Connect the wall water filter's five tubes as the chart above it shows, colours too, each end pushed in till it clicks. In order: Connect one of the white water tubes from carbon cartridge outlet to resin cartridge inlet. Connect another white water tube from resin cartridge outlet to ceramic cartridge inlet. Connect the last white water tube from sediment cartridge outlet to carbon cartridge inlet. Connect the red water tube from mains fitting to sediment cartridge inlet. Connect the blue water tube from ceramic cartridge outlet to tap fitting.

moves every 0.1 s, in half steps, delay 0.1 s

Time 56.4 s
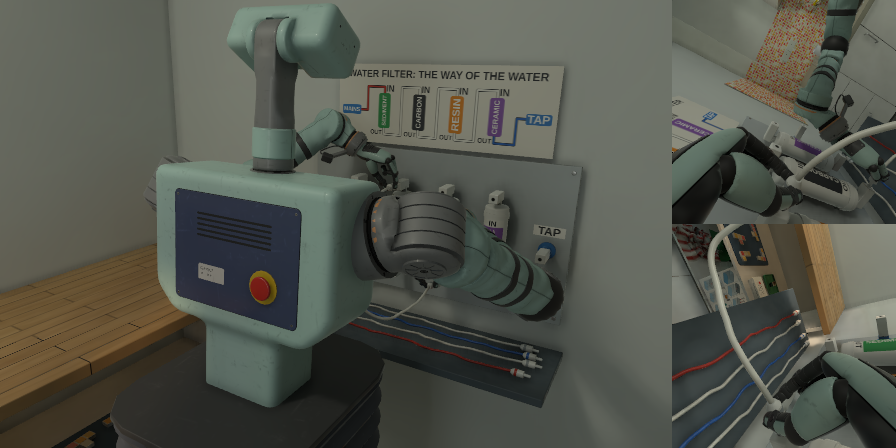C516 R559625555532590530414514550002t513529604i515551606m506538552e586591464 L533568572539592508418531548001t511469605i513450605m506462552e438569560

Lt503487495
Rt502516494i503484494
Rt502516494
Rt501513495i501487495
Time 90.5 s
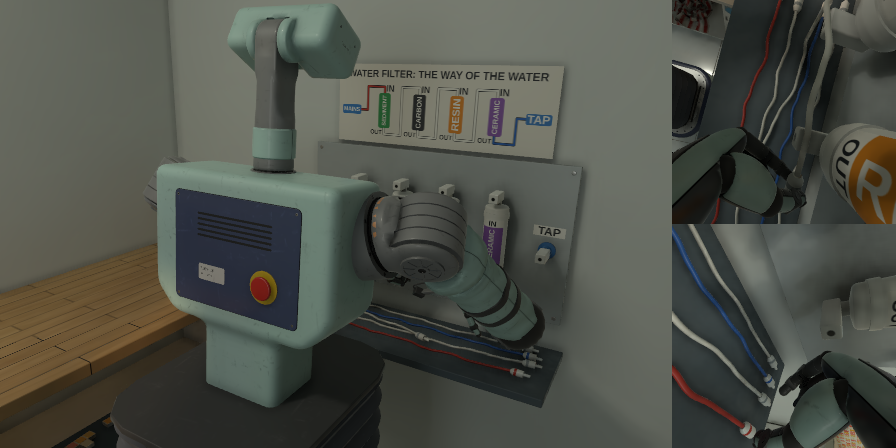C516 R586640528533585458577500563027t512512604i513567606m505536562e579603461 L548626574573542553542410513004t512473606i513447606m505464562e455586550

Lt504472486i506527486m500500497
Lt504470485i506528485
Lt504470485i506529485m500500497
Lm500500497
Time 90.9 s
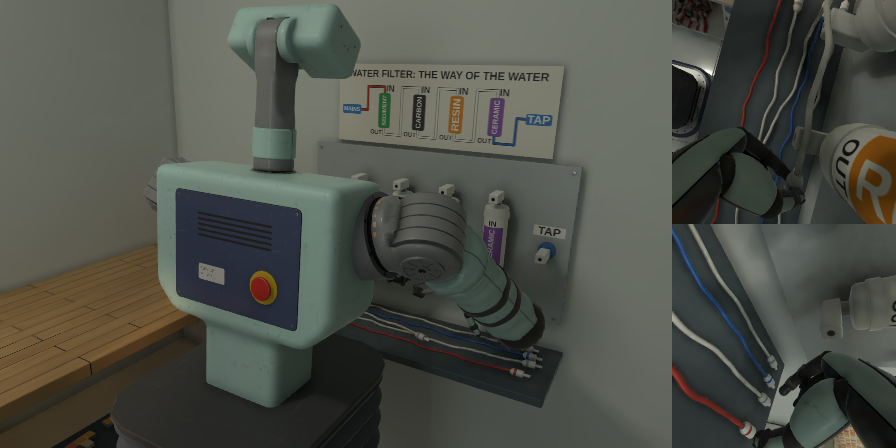C516 R586640528533585458577500563027t512512604i513567606m505536562e579603461 L548626574573542553542410513002t513471604i513449605m506464559e455586550

hold
Lm500500497
hold
L496496498
L488494486499500498500m500500498
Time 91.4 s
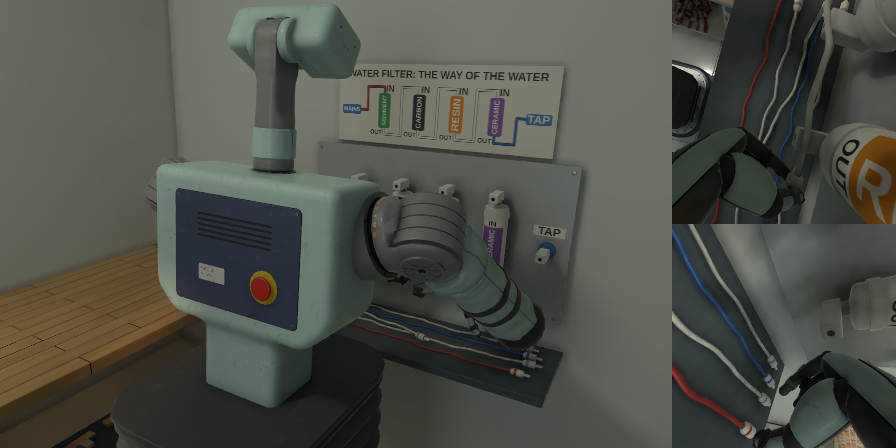C516 R586640528533585458577500563027t512512604i513567606m505536562e579603461 L548626574573542553542410513002t513471604i513449605m506463556e455586550

L479492475497498499500
R496496498 L473488465494494497500
L467484459487488494500m500499499e477514500
L467480459482480492500
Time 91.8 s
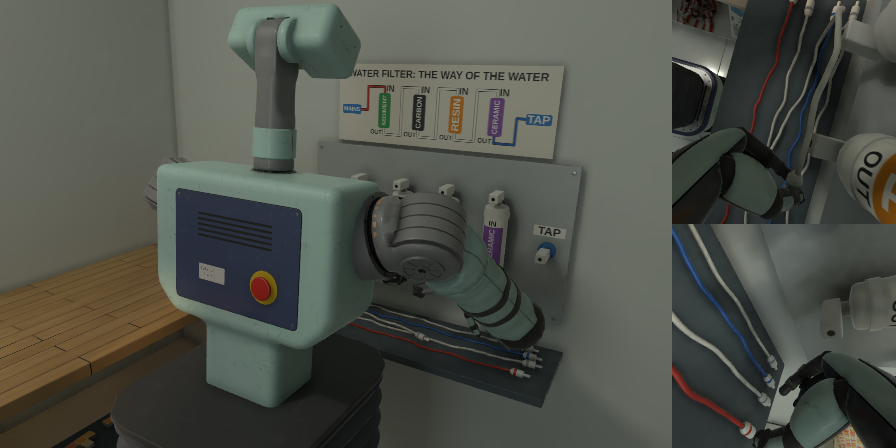C516 R586640528533585458577500563027t512512604i513567606m505536562e579603461 L544625569573542554541410516002t513471604i513449605m506463554e452587551

L470476464479474491500
L477472472476474491500
L481470479475474489500
L484466484475474489500
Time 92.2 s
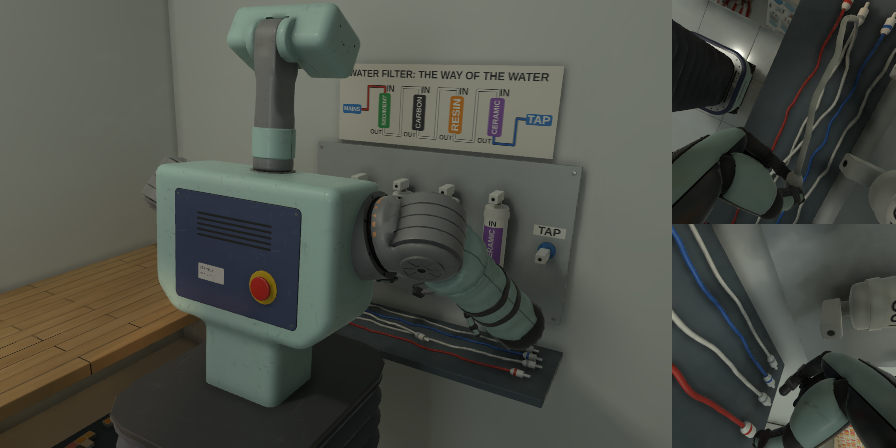C516 R586640528533585458577500563027t512512604i513567606m505536562e578603461 L537620561566546559530412536002t513470604i513449605m506462553e447588552

L489462488477474488500
L492460493477474488500
L492458498476474491500
L494458497476474491500
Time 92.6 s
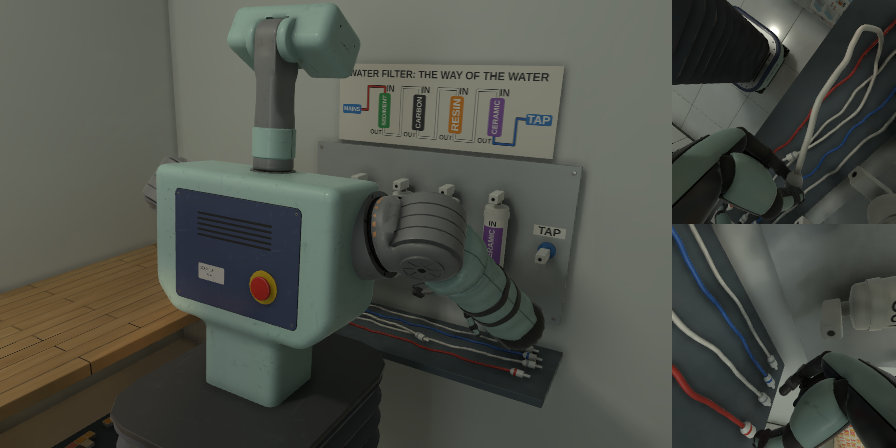C516 R586640528533585458577500563027t512512604i513567606m505536562e578603461 L535613559558552562513418556002t513470604i513449605m506462553e445586553

L494460497477474488500
L494458497477474488500
L492458498476474491500
L492458498476474491500
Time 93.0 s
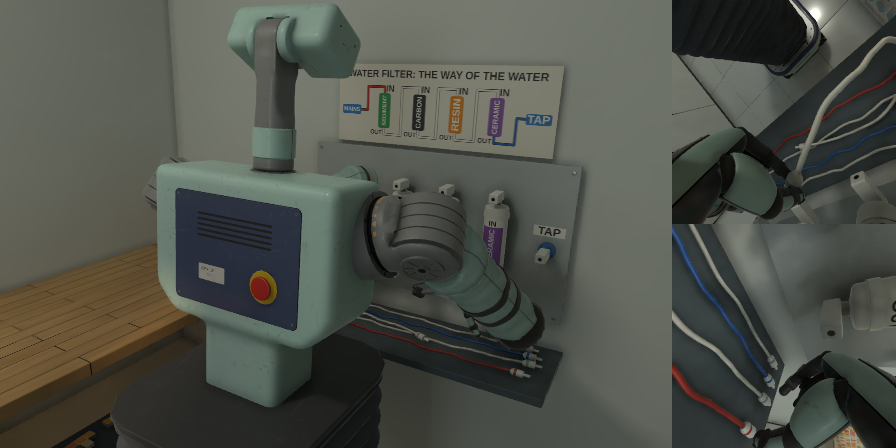C516 R586640528533585458577500563027t512512604i513567606m505536562e579603461 L533604559549560563492431572002t513470604i513449605m506462553e444581556

L494458497477474488500e496492505
L494460497477474488500
L492460498477474488500
L492458498477474488500
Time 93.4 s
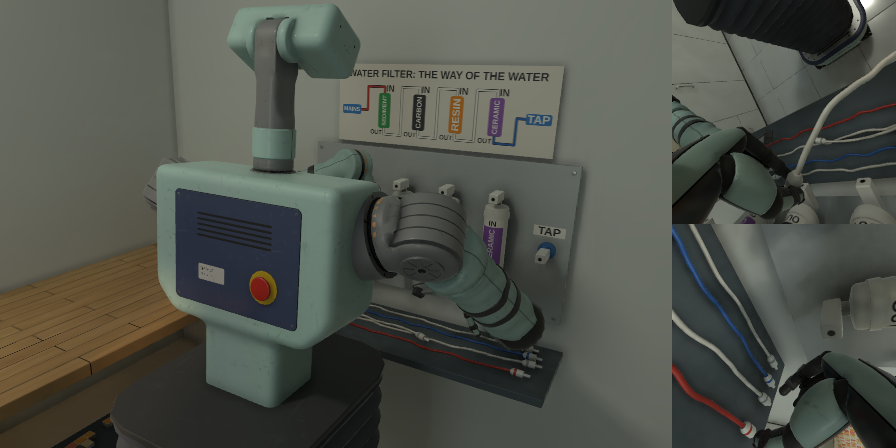C516 R586640528533585458577500563027t512512604i513567606m505536562e579603461 L531597558543567561474445579002t513470604i513449605m506462553e443579557

L492458498478474490500
L492458498476474491500
L494460497475474489500
L493460500477474488500
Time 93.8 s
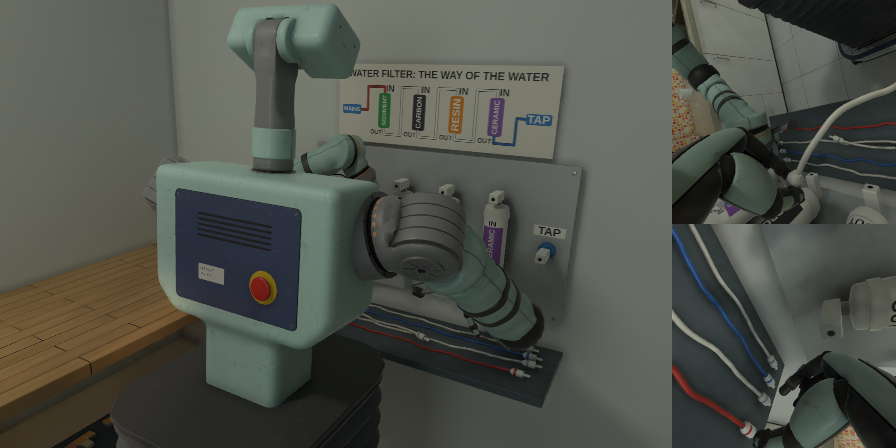C516 R586640528533585458577500563027t512512604i513567606m505536562e579603461 L529587558536575555451464580002t513470604i513449605m506462553e439575559

L492460498477474488500
L492458498478474490500
L493460500478474490500
L495462503477474488500e494498501
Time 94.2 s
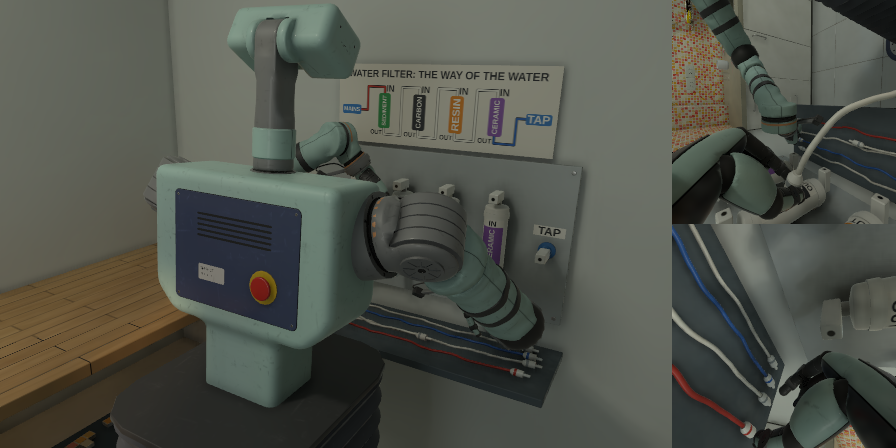C516 R586640528533585458577500563027t512512604i513567606m505536562e579603461 L528579558532582548433483572002t513470604i513449605m506462553e437571560

L497464506477474488500
L502470511475474489500
L506472518478474490500
L513476530483480491500
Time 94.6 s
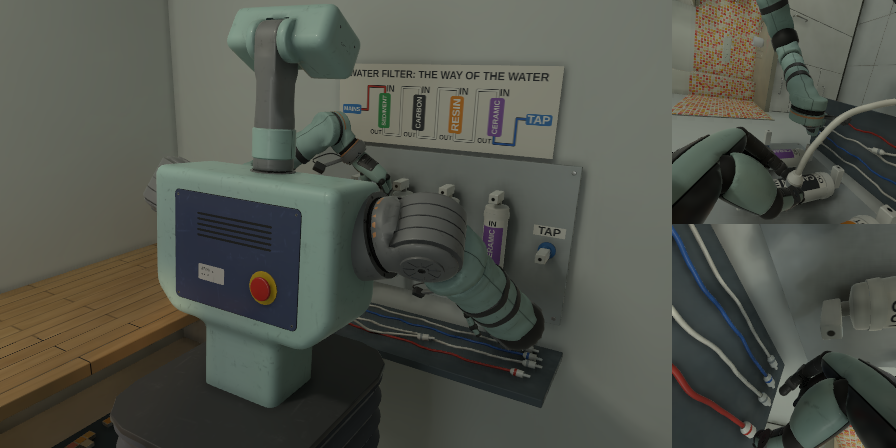C516 R586640528533585458577500563027t512512604i513567606m505536562e579603461 L528572560530587539419502559002t513470604i513449605m506462553e436570560

L520480539490488494500
L522486538496494498500
L517492529499498498500
L510496513
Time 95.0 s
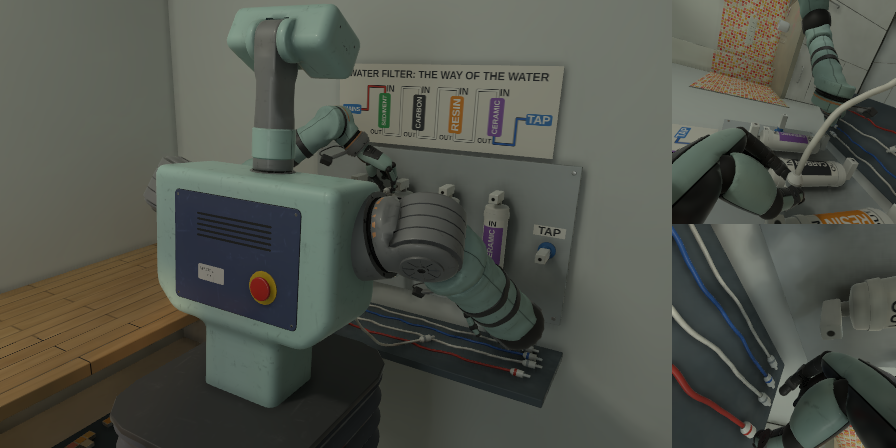C516 R586640528533585458577500563027t512512604i513567606m505536562e579603461 L532569568530589535415508551002t513470604i513449605m506462553e440569560

L501496502
hold
hold
hold
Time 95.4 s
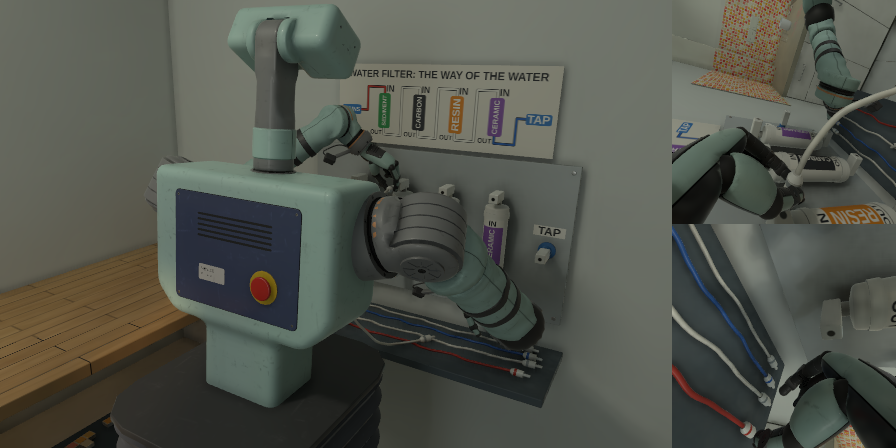C516 R586640528533585458577500563027t512512604i513567606m505536562e579603461 L533569569530589535415509552002t513470604i513449605m506462553e440569560

hold
hold
hold
hold
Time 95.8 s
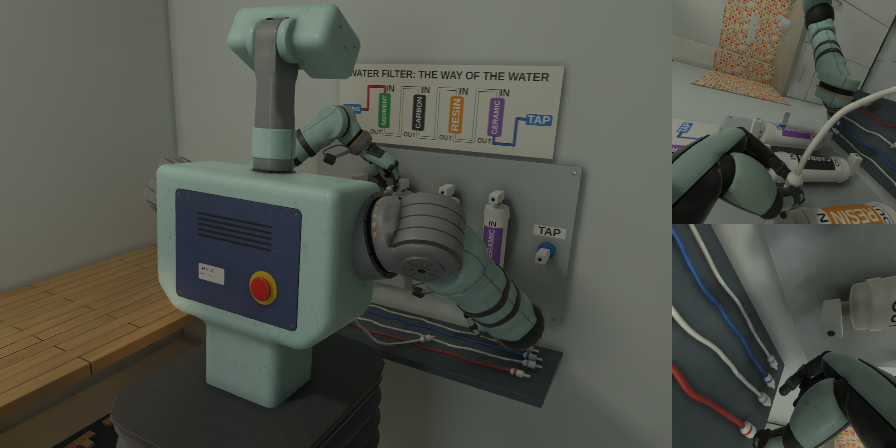C516 R586640528533585458577500563027t512512604i513567606m505536562e579603461 L533569569530589535415509552002t513470604i513449605m506462553e440569560

hold
hold
hold
hold
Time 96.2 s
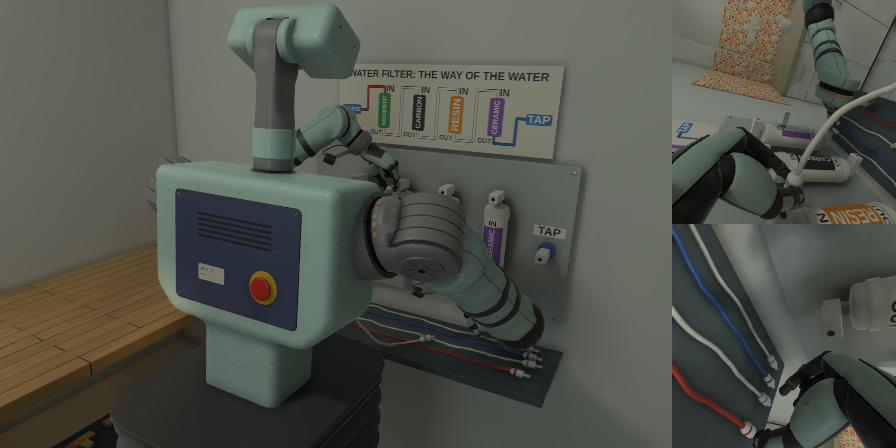C516 R586640528533585458577500563027t512512604i513567606m505536562e579603461 L533569569530589535415509552002t513470604i513449605m506462553e440569560

hold
Lt504472486i506530483m500500499
hold
hold
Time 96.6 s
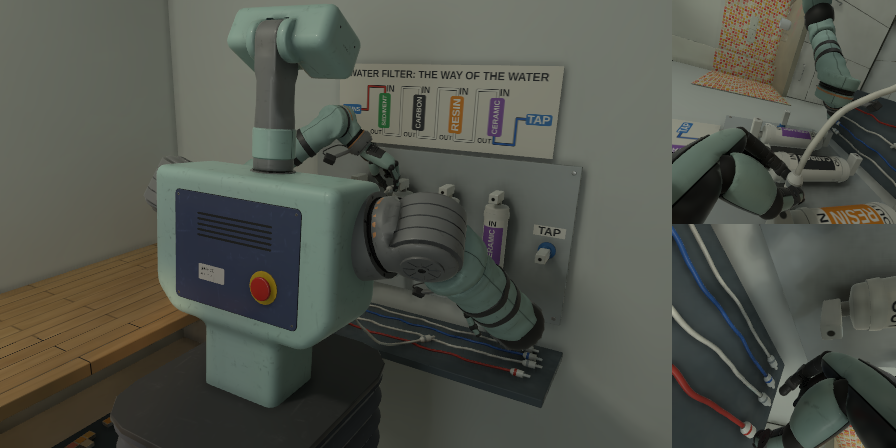C516 R586640528533585458577500563027t512512604i513567606m505536562e579603461 L533569569530589535415509552002t513470604i513449605m506462553e440569560

hold
hold
hold
hold
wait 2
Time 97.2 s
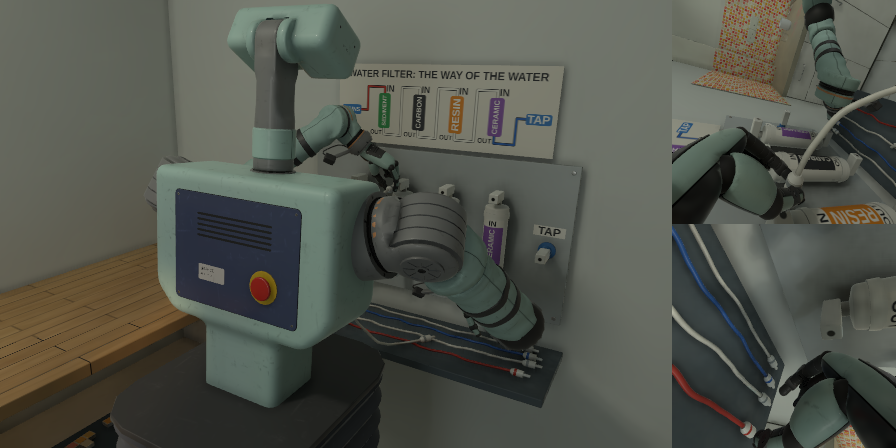C516 R586640528533585458577500563027t512512604i513567606m505536562e579603461 L533569569530589535415509552002t513471604i514449605m506462552e440569560

L499498503502498499500
L501498509
L502498511502498499500
L503496510
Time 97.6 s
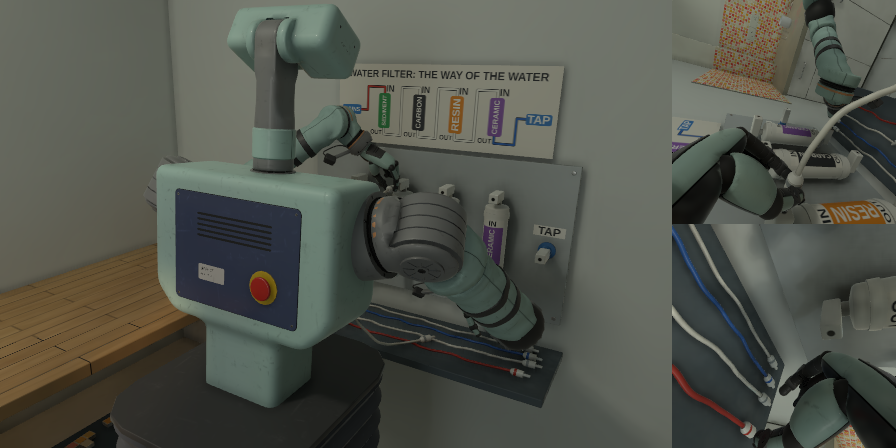C516 R586640528533585458577500563027t512512604i513567606m505536562e579603461 L533569571530588536414509551002t513471604i514449605m506462552e440569560

L505496509
L505498509502500499500
L505498509
L505498509
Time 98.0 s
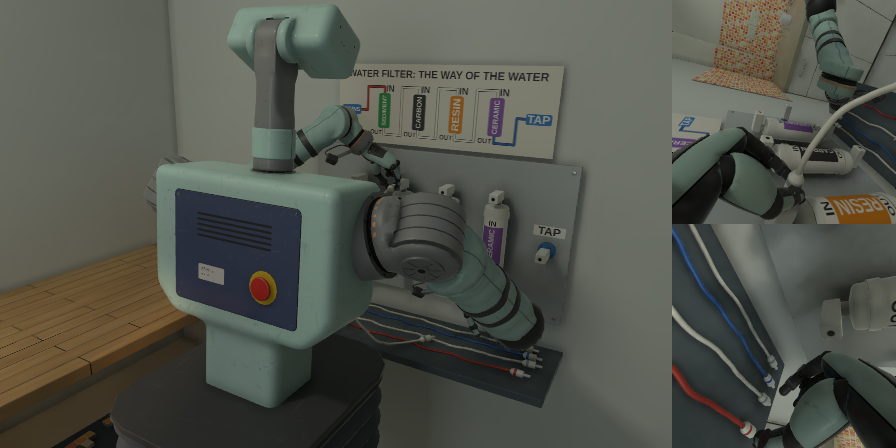C516 R586640528534585459577500563027t512512604i513567606m505536562e579603461 L534569573531588537414509551002t513471604i514449605m506462552e441569560

L505498509
hold
hold
hold
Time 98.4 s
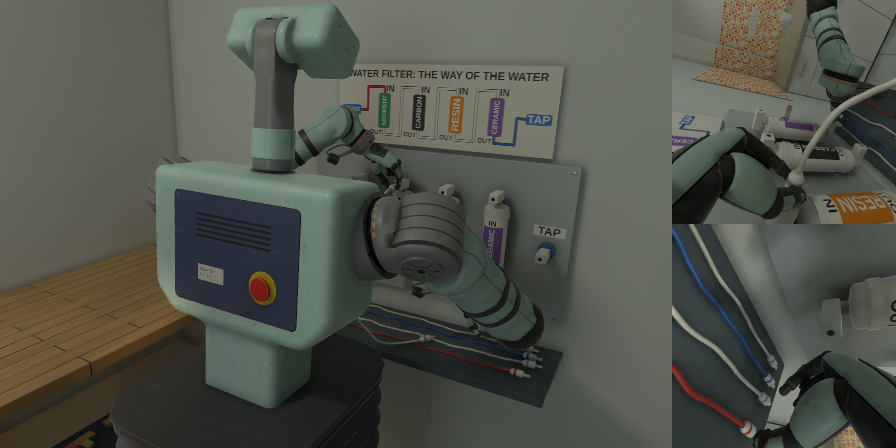C516 R586640528533585459577500563027t512512604i513567606m505536562e579603461 L535569574531588537414509551002t514471604i514449605m506462552e442568560

L501500506t503468483i506532481
L504500511t503467482
L504500514498498497500i506533480
L503502517496498493500
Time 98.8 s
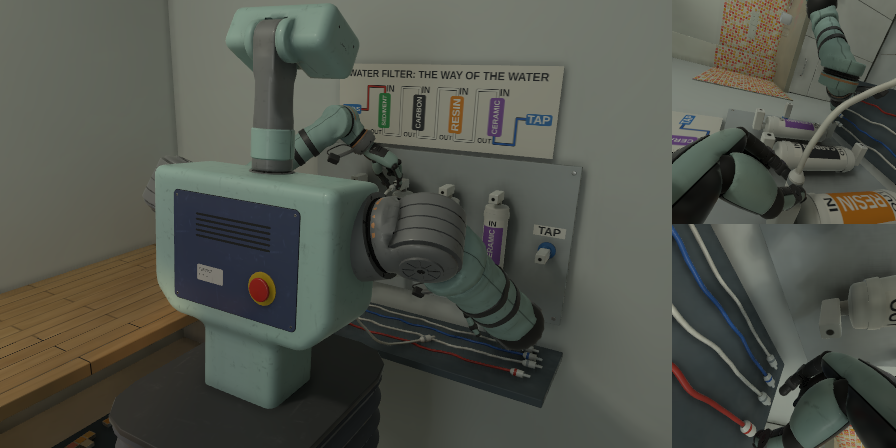C516 R586640527534585459577500563027t512512604i513567606m505536562e579603461 L535569575532588536414510550002t515471604i514449605m506462552e442569560

L503502517491500484500
L501504518488500479500
L502504515487498478500
L501502513489498481500e497538488
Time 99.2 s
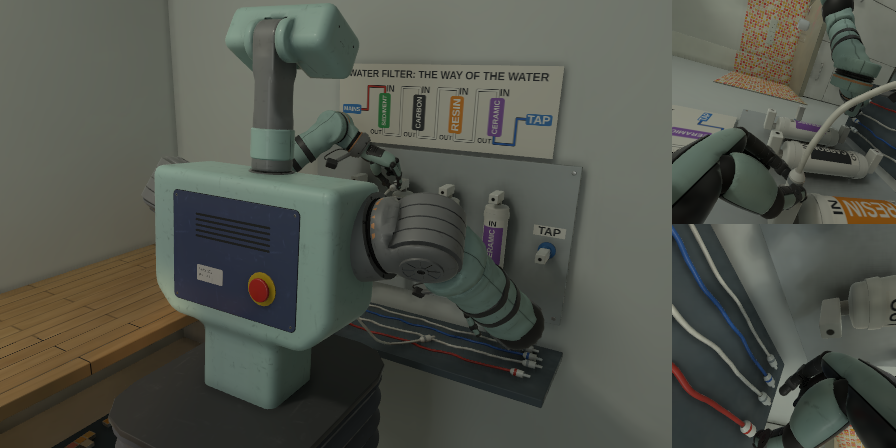C516 R586640528534585459577500563027t512512604i513567606m505536562e579603461 L535569576543585529417526549002t515471604i514449605m506462552e440575559

L504502511499500498500
L509502511510498517500
L510502510515498526500
L508500509515498526500
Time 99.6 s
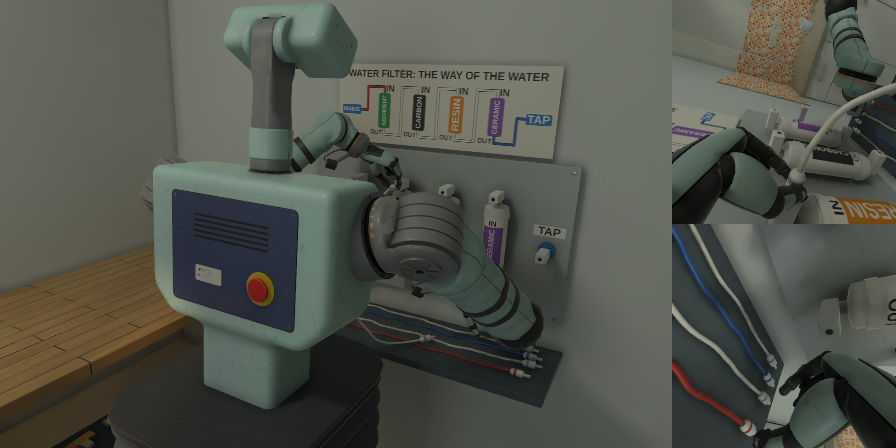C516 R586640527534585459577500563027t512512604i513567606m505536562e579603461 L536569576539586531416520550002t516471604i514449605m506462552e442574559

R502500503500500500500 L504500502510498517500
R501500502 L501500497
L499500498
Lt502466481i506532481
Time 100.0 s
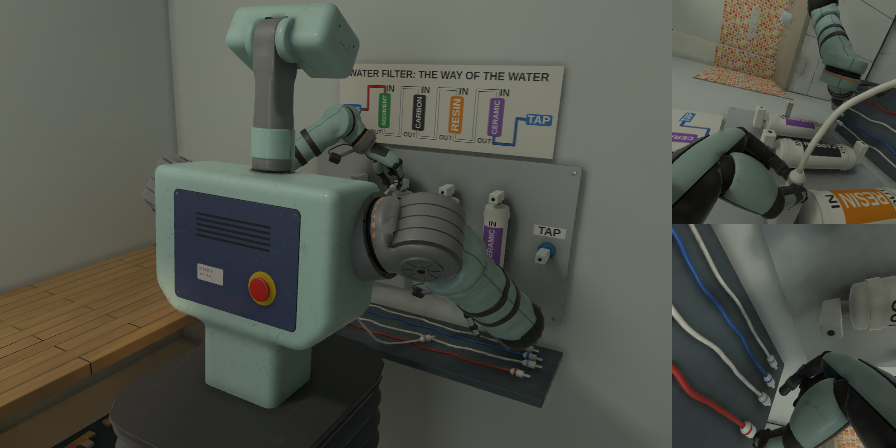C516 R586640528534585459577500563027t512512604i513567606m505536562e579603461 L536569576531588537414509550002t516471604i514450605m506462552e444569560

hold
hold
R487496505500492500500t500503500i500497500
R472494516500484500500t500505500i500495500
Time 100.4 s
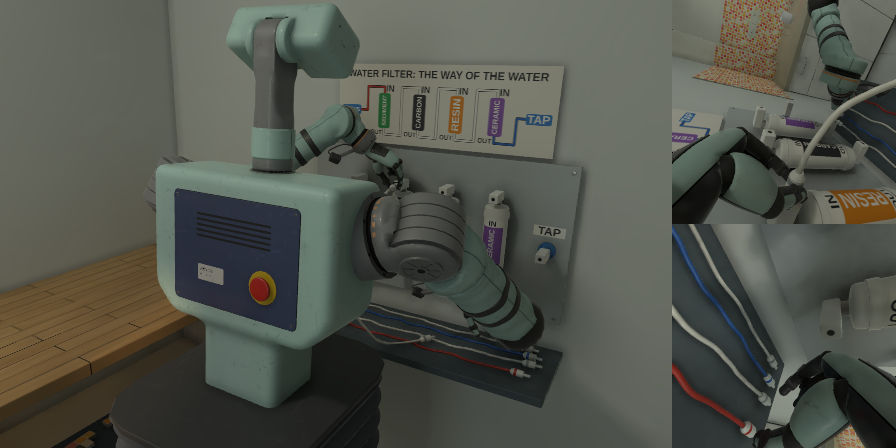C516 R585640528535585459576500565026t512512604i513566606m505536562e579603461 L536569576530588537414509550002t516471604i514450605m506462552e443569560

R462494522500474500500i500494500
R456494523500466500500t500505500i500495500
R456496523500464500500i500495499e511478512
R457498525500464500500t501513498i501487497m500500498 L500498500
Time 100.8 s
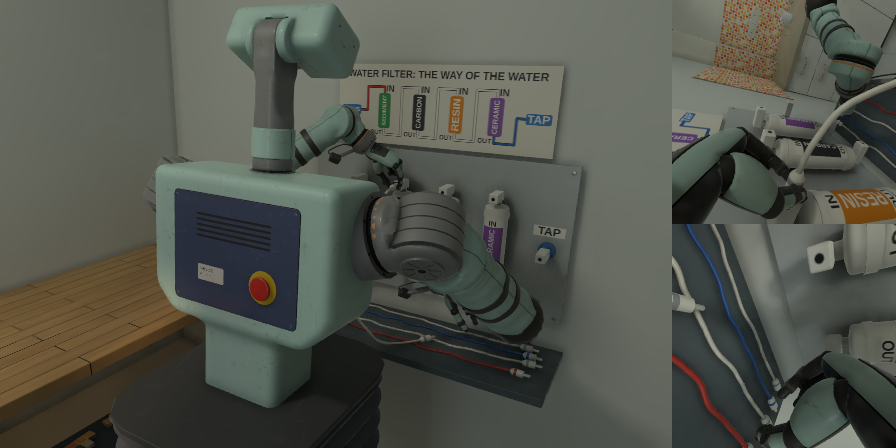C516 R577639533542584467561500579019t513517605i513561606m505536562e579601463 L536569576530588537414509550002t516471604i514450605m506462552e443569560

R461500525501464502500t500501500i500498500m500500501
R465500523501464502500t500499500i500503500m500500501
R468502521501464502500
R471506522501462502500i500503500
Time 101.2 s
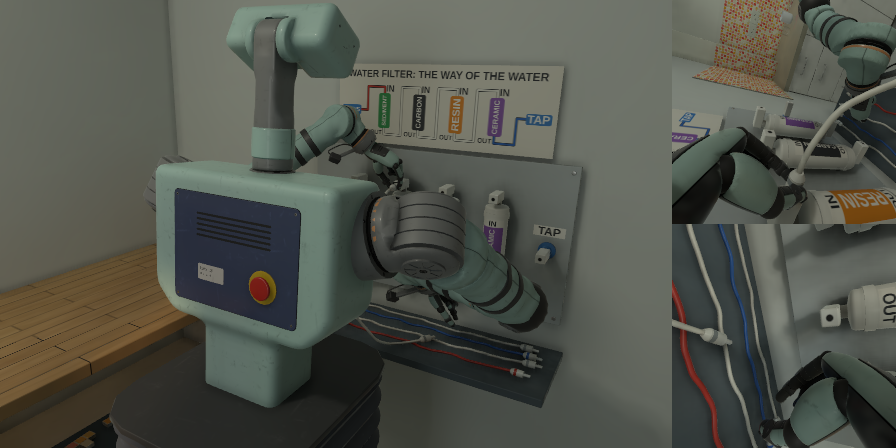C516 R569640539550584480537500593014t513521604i513557605m505536562e581597465 L536569576530588537414509550002t516471604i514450605m506462552e443568560

R475506521500462500500
R476508518500464500500
R478510517501464502500e515476503
R481510515501464502500
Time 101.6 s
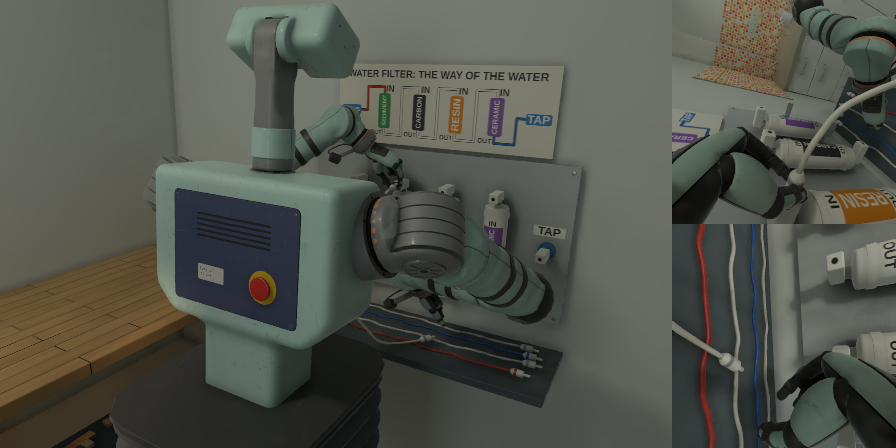C516 R563642545554584497506500600016t513519604i513559605m505536563e584592466 L536569576530588537414509550002t515471604i514450605m506462552e443568560

R483512514499464503500
R485514513499462503500
R485516511500462500500
R487516510500464500500
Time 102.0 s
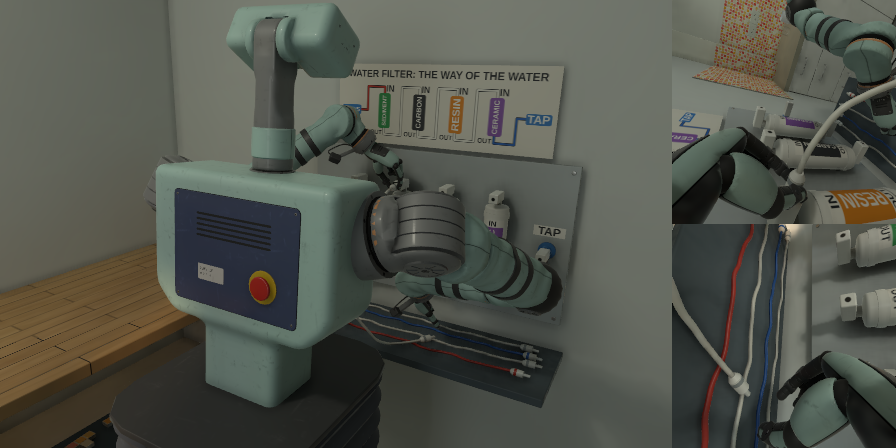C516 R559646549553584512478500598016t513519604i513559605m505536563e587588466 L536569576530588537414509550002t515471604i514450605m506462552e443568560

R489514509501470502500
R490514506501476502500
R490516506501482502500
R491520505500490500500
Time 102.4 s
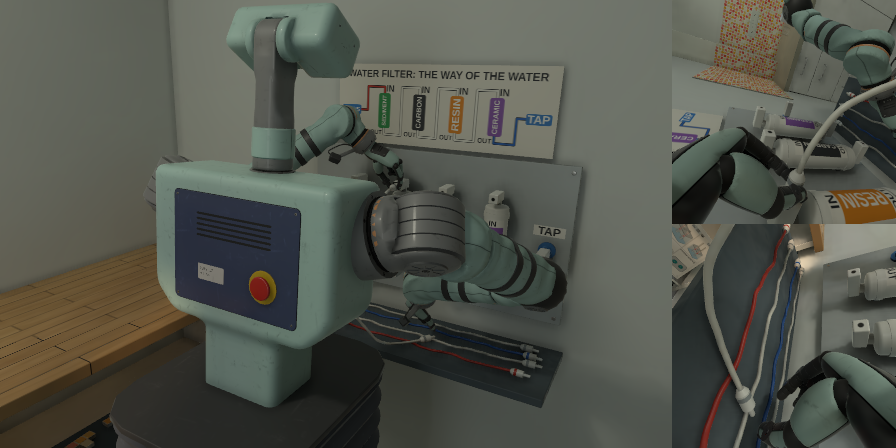C516 R557649551550584521461500592016t513519604i513559605m505536563e588587465 L536569576530588537414509550002t515471604i514450605m506462552e443568560

R494512501
R496502500
hold
hold
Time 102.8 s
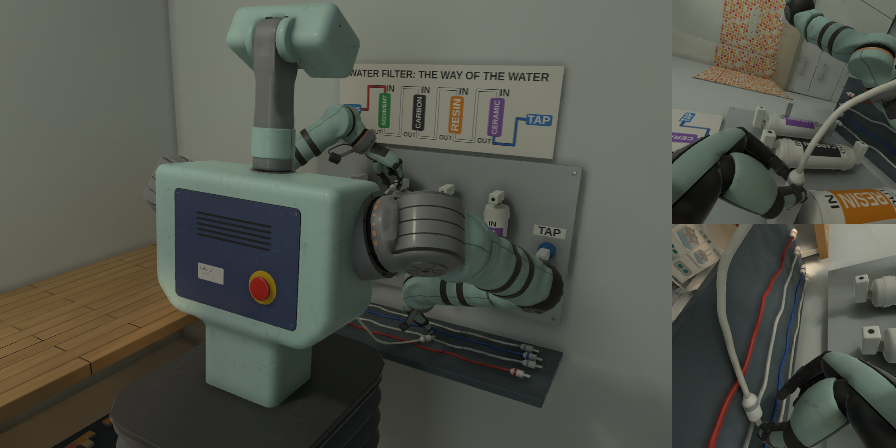C516 R556652552549584522458500591016t513519604i513559605m505536563e587588466 L536569576530588537414509550002t515471604i514450605m506462552e443568560

R500508500499498503500
R500520500t500504500i500497500m500500499e496502505
R500526500t500501500i500500501m500501500
R500524500m500501500
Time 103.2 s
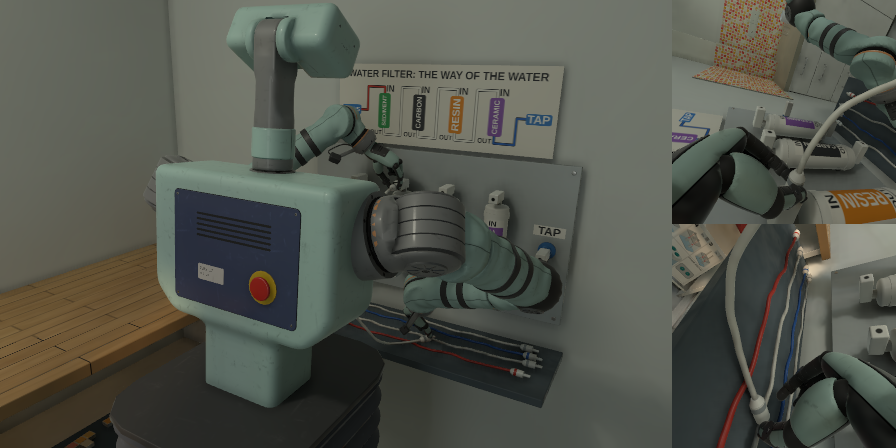C516 R556656552548585522458500591014t513521604i513558605m505536562e586589467 L536569576530588537414509550002t515471604i514450605m506462552e443569560

R500518500500498500500i500501500m500500501
R500512500t500499500
hold
Rm500500499
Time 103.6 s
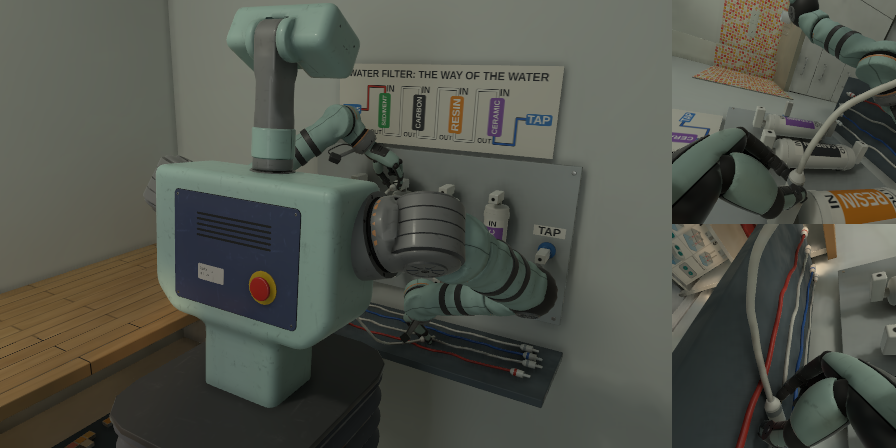C516 R556659552548585523457500590015t513520604i513559605m505537562e585591466 L536569576530588537414509550002t515471604i514450605m506462552e443568560

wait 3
R500500500
R500502500
R499502498
hold
Ri500501500
hold
hold
R501498497
R501494497
R500492500i499500501
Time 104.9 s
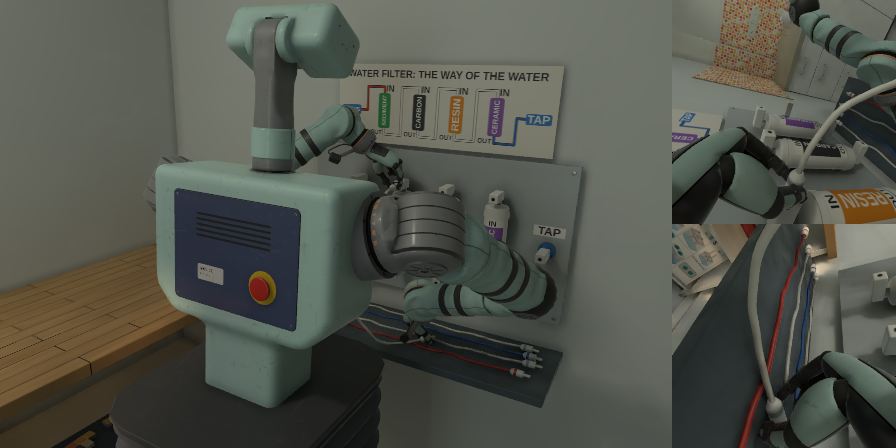C516 R556659552548585523457500590016t512520604i513559605m505537562e585591466 L536569576530588537414509550002t515471604i514450605m506462552e443569560

Ri500500501
hold
R499498498
Ri500499499
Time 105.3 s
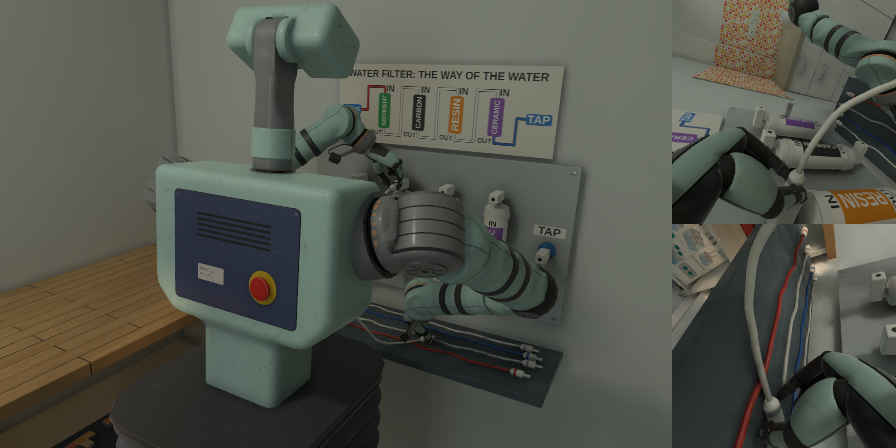C516 R556659552548585523457500590016t513520604i513560606m505537562e585591466 L536569576530588537414509550002t515471604i514450605m506462552e443568560

hold
hold
R502498499
hold
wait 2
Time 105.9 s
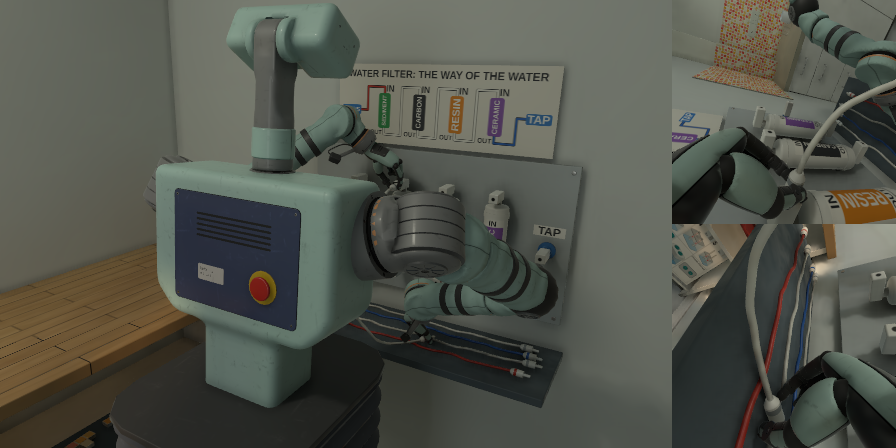C516 R557659552548585523457500590015t513520604i513559605m505537562e585591466 L536569576530588537414509550002t515471604i514450605m506462552e443568560

Rt500504500i500496500
hold
Rt500504500
Rt500504500i500496500
Rt500504500i500496500
Ri500496500
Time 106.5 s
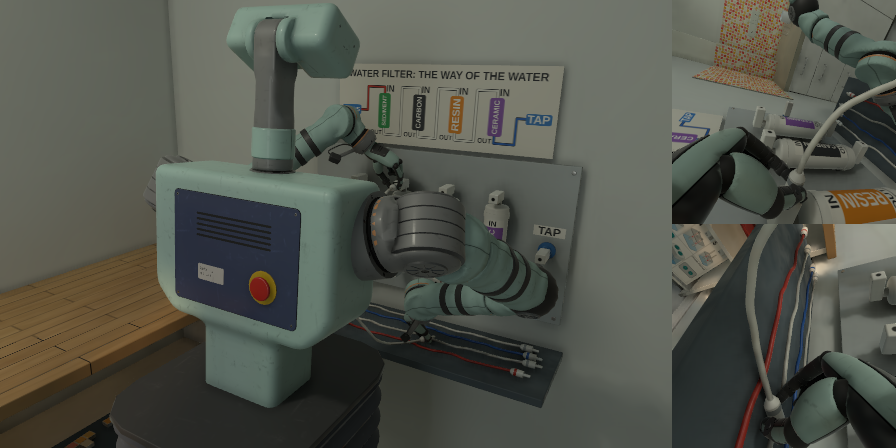C516 R556659552548585523457500590009t513524604i513555605m505537562e585591466 L536569576530588537414509550002t515471604i514450605m506462552e443568560

Rt500504500i500496500
Rt500504499i500496499
Rt502515494i503485494m500500498
Rt503525489i505475488m500500497
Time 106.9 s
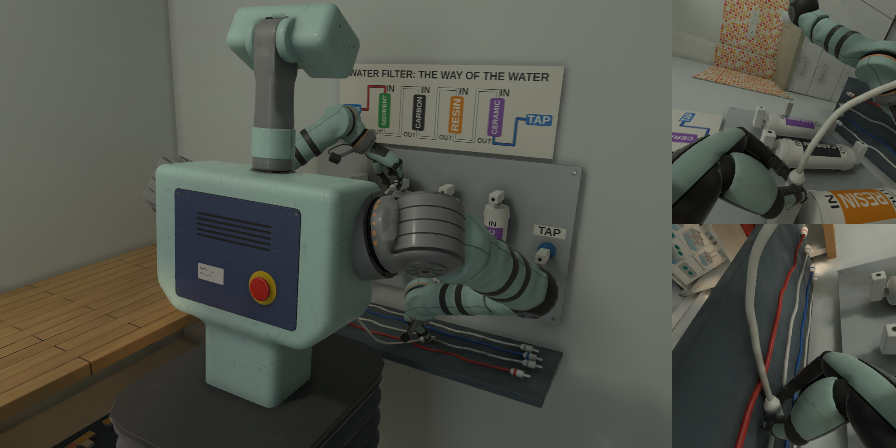C516 R556659552548585523457500590005t513527605i513552606m505537562e585591466 L536569576530588537414509550002t515471604i514450605m506462552e443568560

Rt503528487i505473486
Rm500500497
hold
Rm500500497
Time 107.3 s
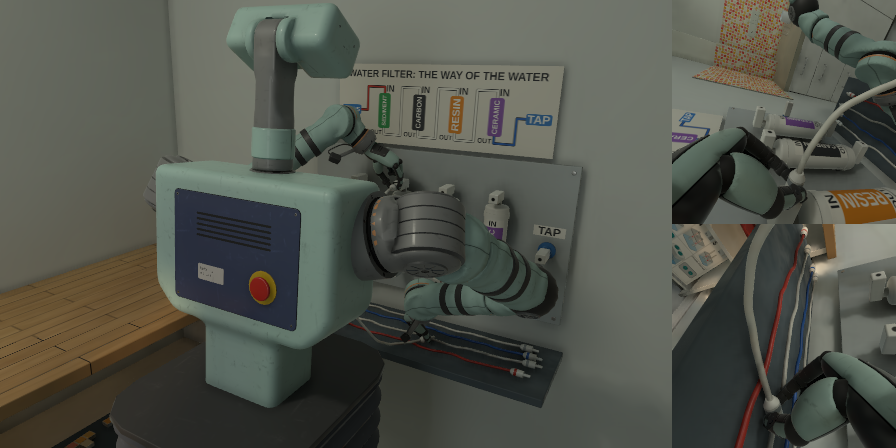C516 R556659552548585523457500590002t512529604i514550605m505537558e585591466 L536569576530588537414509550002t515471604i514450605m506462552e443568560

Rt504527487
hold
Rm500500498
R499492498
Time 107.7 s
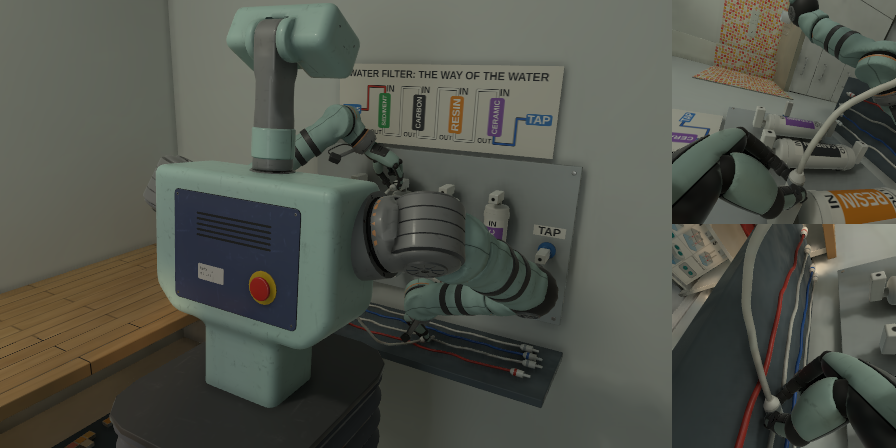C516 R556659552548585523457500590002t512529604i514550605m505537556e585591466 L536569576530588537414509550002t515471604i514450605m506462552e443568560

R498482497
R497468495t505527487i505473486m500500498
R497454495499496498500
R495442491494490497500
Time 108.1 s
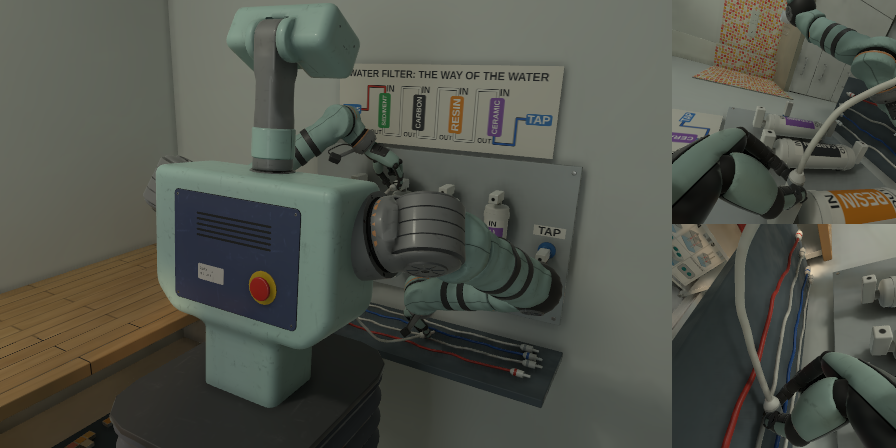C516 R556654551548585523456500590002t512529604i513550605m505537554e586589466 L536569576530588537414509550002t515471604i514450605m506462552e443568560

R493432488488482495500
R493426488486476492500e524418518
R492424486483472491500
R493430488482470492500
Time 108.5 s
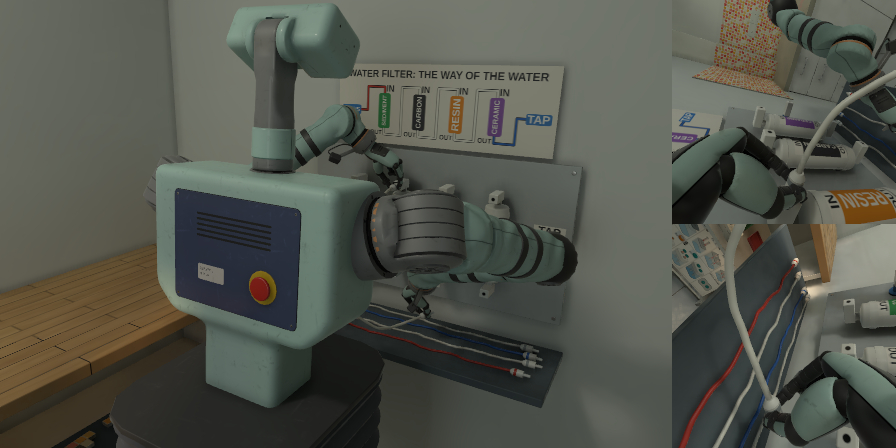C516 R554637549549584523442511580002t513529604i513550605m505537553e593571468 L536569576530588537414509550002t515471604i514450605m506462552e443568560

R497440495481470490500
R501454502481470490500
R504470507481468490500
R507480512483470491500
